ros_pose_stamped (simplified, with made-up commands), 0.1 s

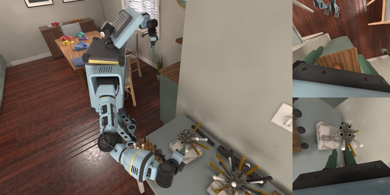R 389 -595 994, 55 67 -49, 39 31 87, 27. L 341 290 1216, 0 0 -100, 0 100 0, 110. Base. Camera 215 -1002 1742, 2 77 -64, 100 -7 -6
right_pose: {position: {x: 0.3894, y: -0.5952, z: 0.9944}, orientation: {x: 0.331, y: 0.797, z: 0.483, w: 0.145}}
right_gripper: {position: 0.0267}
left_pose: {position: {x: 0.3406, y: 0.2905, z: 1.2163}, orientation: {x: -0.001, y: 1.000, z: 0.000, w: 0.001}}
left_gripper: {position: 0.1100}
base: {forward: 0.0000, left: 0.0000, turn_left: 0.000}

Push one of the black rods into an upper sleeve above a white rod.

right_pose: {position: {x: 0.3675, y: -0.5950, z: 0.9957}, orientation: {x: 0.328, y: 0.834, z: 0.418, w: 0.148}}
left_pose: {position: {x: 0.3405, y: 0.2907, z: 1.2163}, orientation: {x: -0.001, y: 1.000, z: 0.000, w: 0.001}}
base: {forward: 0.0000, left: 0.0001, turn_left: 0.001}
